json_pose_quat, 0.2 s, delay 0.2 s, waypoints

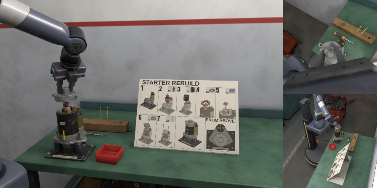R 409 -53 271, 27 50 -82, 88 -48 0, 35. Camera -300 -674 495, 88 38 -27, 39 -92 -2
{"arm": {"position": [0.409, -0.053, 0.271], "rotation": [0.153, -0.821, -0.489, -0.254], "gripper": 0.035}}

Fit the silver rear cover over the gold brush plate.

{"arm": {"rotation": [0.150, -0.819, -0.494, -0.250], "gripper": 0.000}}
